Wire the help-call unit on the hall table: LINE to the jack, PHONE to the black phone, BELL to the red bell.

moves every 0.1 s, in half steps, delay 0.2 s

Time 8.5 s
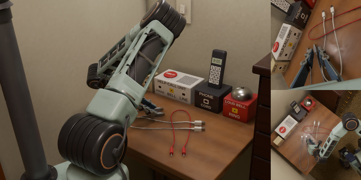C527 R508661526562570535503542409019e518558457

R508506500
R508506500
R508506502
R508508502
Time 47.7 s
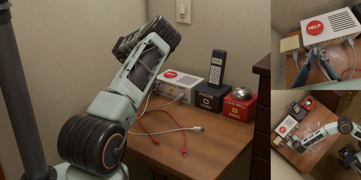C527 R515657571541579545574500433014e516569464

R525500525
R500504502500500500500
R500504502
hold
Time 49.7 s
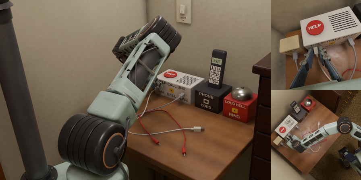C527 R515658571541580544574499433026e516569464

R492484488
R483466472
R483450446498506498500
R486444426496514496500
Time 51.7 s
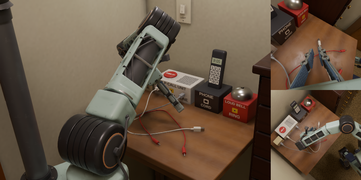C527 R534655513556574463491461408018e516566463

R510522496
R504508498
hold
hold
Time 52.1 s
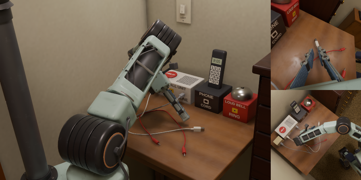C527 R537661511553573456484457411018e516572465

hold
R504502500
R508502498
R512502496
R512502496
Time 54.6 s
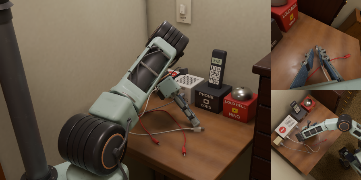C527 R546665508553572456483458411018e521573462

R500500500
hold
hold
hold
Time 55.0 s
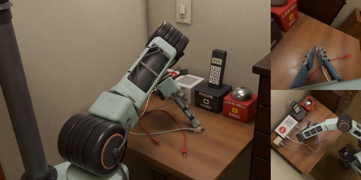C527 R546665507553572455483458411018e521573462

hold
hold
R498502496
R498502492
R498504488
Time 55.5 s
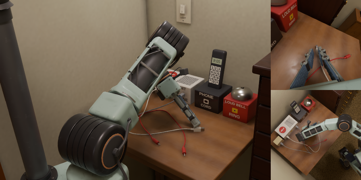C527 R546665507553572456483458411018e521573462

R498506488
R498506490502500500500
R498508490504500500500
R498508492508500500500
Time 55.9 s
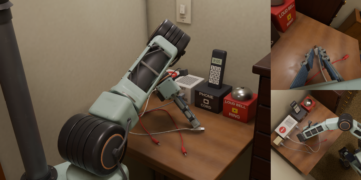C527 R546665505554572456483458411018e522571461

R496506494510500500495
hold
R498504498504500500500
R498504496516500498500
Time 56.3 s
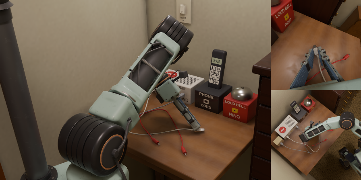C527 R545665503554574460483463409016e523568459

R498504490530500495500
R500504488536500493500
R498504486536502493500
R498506490532502495500
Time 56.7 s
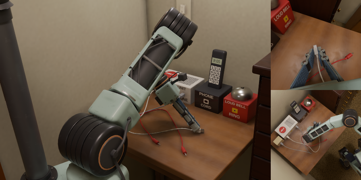C527 R545666502558578476482484403015e526560453

R498506492526500497500
R498504496516500498500
hold
hold
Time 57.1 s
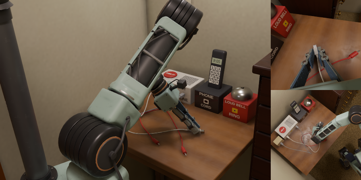C527 R545666500560579489481501402015e527552447

R500504500498500502493
R500504500498500502493
R500504500498500502493
hold
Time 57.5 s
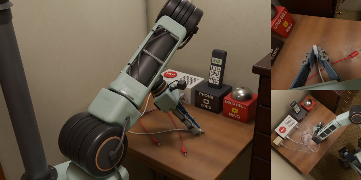C527 R545666500560579489481501402014e527552447

R498500500
R498480500
R498456502500498500500
R498434508500484500500
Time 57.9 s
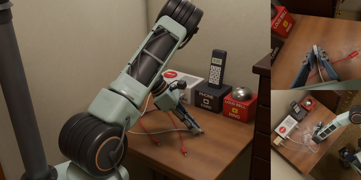C527 R545664500560580489482500402014e527551446

R498428512498472500500e495448456
R496438516498464500500e497454454
R496458518498462500500
R496472520500462500500
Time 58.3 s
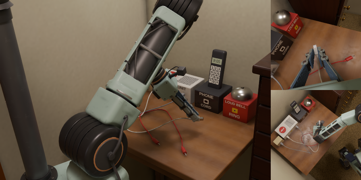C527 R544650503560580502503500400014e525541438

R499480522500464500500
R499488522500462500500
R501496524500462500500
R503502526500462500500
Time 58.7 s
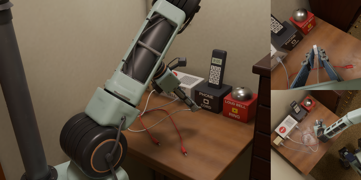C527 R543646507558580516528500404014e525536431

R505508530498462500500
R507514532498462500500
R511520534500462502500e530516485
R519530540500462502500
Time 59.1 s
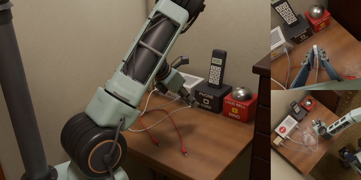C527 R544648514550580533557498418014e528535428

R525538543502464500500
R527540539502474500500
R523534531500486500500
R514520518
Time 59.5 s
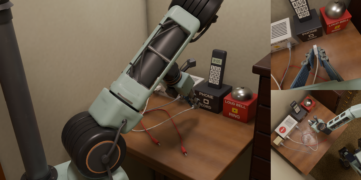C527 R549655522542580543573499431014e535542427

R504506506
hold
hold
R506498506502500500500
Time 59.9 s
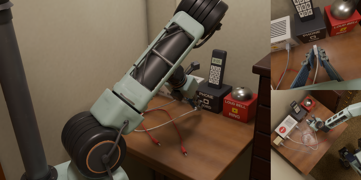C527 R551658524541580544574499433014e537545429

R512498514
R516498518
R516498520502500500500
R516498518
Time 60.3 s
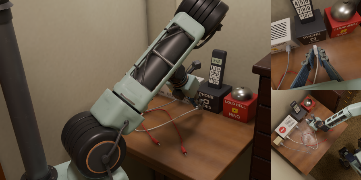C527 R553657527541580544574499433014e537546429

R514498516502500500500
R510500512
R508500508
R508500508
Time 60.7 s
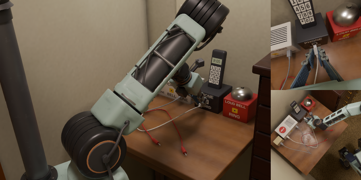C527 R556657530541579545574500433014e538547431

R508500508
R506500508
R508500510
hold
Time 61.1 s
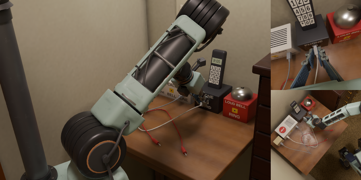C527 R557657531541579545574500433014e538548431

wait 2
R506500506
R508500510
R512500514
R514500516
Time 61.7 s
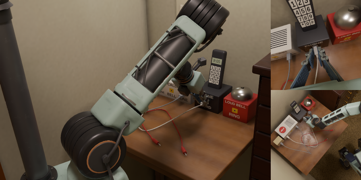C527 R558657532541580545574500433014e538549432

R516500518
R518500520
R518500520
R521500524
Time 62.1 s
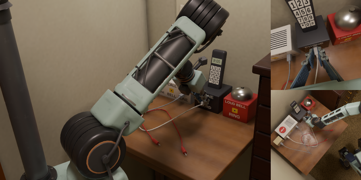C527 R559657533540580544574500433014e538549432

R525500525
R502502502502500500500
R500500502504500498500
hold
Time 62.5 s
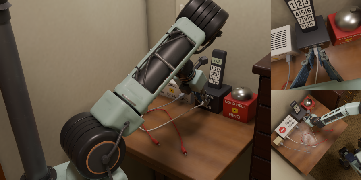C527 R559657533539581544574500433014e538549432

R502500502
hold
hold
R498498498502500498500
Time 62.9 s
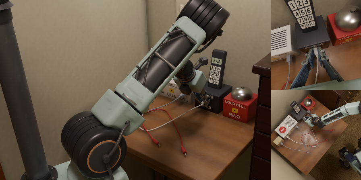C527 R559657533540580544574500433014e538549432

R496498496
hold
R496496496
hold
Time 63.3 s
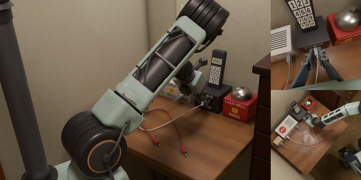C527 R559657533540580545574500433014e538549432

hold
R498496496
R498496498500500500512
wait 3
R498498498
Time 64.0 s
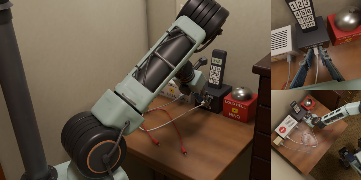C527 R558657533540579545574500433026e538549432

R488484488
R475468477
R457454463500506500500
R443450455500514500500
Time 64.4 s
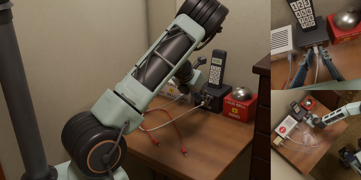C527 R555652529541579545574500433026e536545429

R439456455500526500500
R443468461500534500492
R447480467498538500500
R449484471498540500500
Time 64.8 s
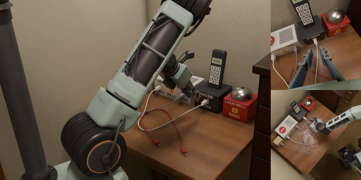C527 R542644520549579537560501420024e527535427

R451490473498540500500
R453492475500540498500
R457496477500540498500e477512539
R457498477498540500500
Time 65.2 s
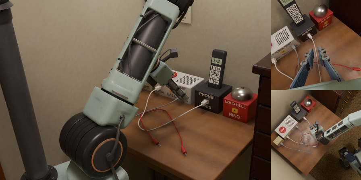C527 R532641514558579521534501406018e519533434

R459500477498538500500
R460502479500538500500
R460504481500540500500
R462506481500538500500
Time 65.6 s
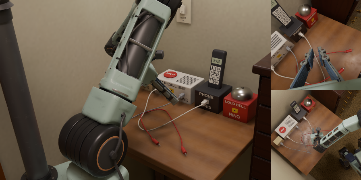C527 R524641510561579506509501400018e515536442

R464508481500538500500
R466508481500538498500
R466512481498538500500
R466512483498538500500
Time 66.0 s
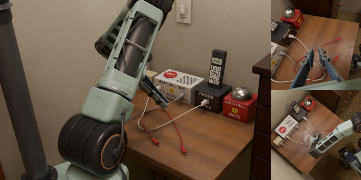C527 R516643506560579488480501402018e510541449

R470514483500538500500
R472516483500538500500e495530526
R472518485500538500500e499532524
R474520485500538500500
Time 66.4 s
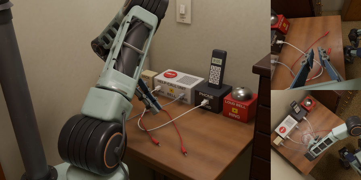C527 R509646502555579471453500412018e507547456

R476522485500538500500
R478524483500538500500e482516518
R484530484500538500500e484516516
R486532486500536500500e490518516
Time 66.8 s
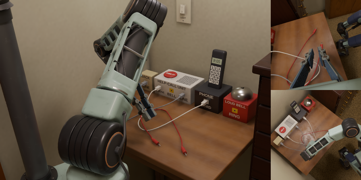C527 R504651498544579456430500429018e505552460

R494532488500530500500e488512512
R498528490500520500500e482504508
R500516496e486498504
R500504500500502500500
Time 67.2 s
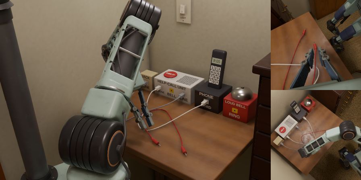C527 R502658495533578447415500447018e502555463

hold
hold
R500500500502500500504
R504502498
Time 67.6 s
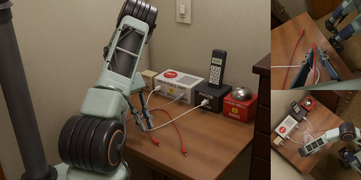C527 R502658496533578447415500447018e501555463

R508504494
R510506494498498500500
R508504494
R506506494500498500500
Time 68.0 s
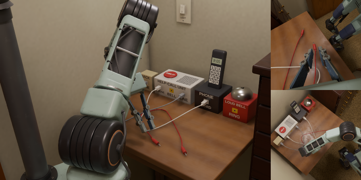C527 R503659495534578447416500446022e502554463

R508506494
R508506496
R506506496500498502500
R506506494
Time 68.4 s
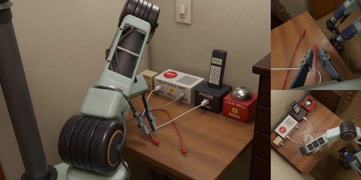C527 R505660494534578448416500446022e503554462

R506506494
R506506494
R504508494
R504508494
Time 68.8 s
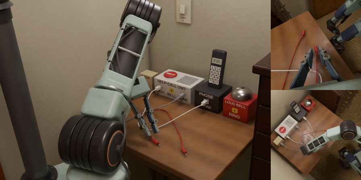C527 R506661492534579448416500445022e504554462

R504508494
R504508494
R504508494
R502510496
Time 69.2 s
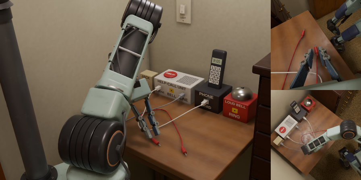C527 R507663491534579448416500445022e505554462

R502510498
R502510498
R502510498
R500508498
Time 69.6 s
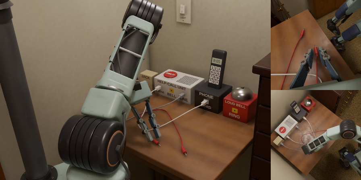C527 R507665490534579448416500445022e505555462

R500506498
R500504500502498500500
R500506500
R500506500500500500500
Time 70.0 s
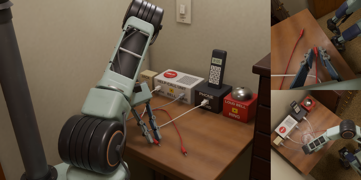C527 R507667490534579449417500445022e505555462

R500506500
R500500500
hold
hold
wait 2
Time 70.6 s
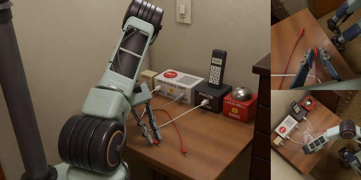C527 R507667490534579449417500445022e505555462

hold
R500500500500500500478
hold
hold
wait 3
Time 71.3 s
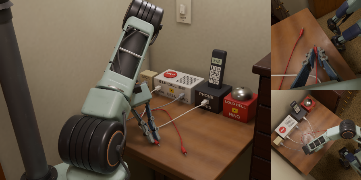C527 R507667490534579449417500445012e505555462

hold
hold
R500478502
R500456508500498500500
R500446516500486500500
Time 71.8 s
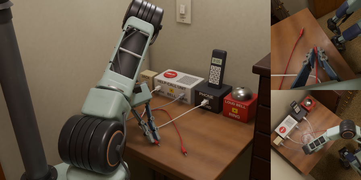C527 R507664491534579449417500444011e505554462

R501448524500472500500
R499456530500464498500
R501464534500462498500
R501472536498462500500
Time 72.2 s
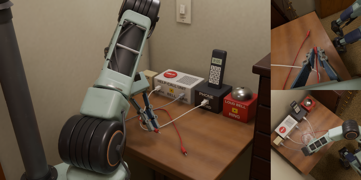C527 R507654495542579456428500431011e502548459

R501476538498464500500
R503482538500464500500
R503484540502462500500
R503488540502462500500
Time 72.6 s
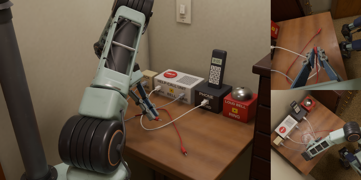C527 R508649503553579468449499414011e499545458

R503490540500464500500
R503492540500464500500
R503494540500464500500
R505496542500464500500
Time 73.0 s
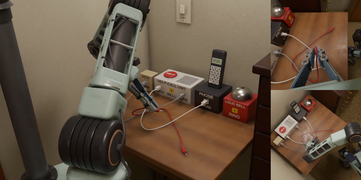C527 R508647513560579487478500402011e497543457

R505498544500464500500
R507500542502462500500
R507502542502462500500
R507502542500464500500
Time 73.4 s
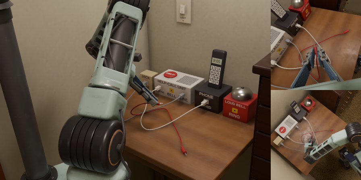C527 R509646521562579501502500400011e498541455

R507504544500464500500
R509506544500464500500
R509508544500462500500
R509512544500462500500
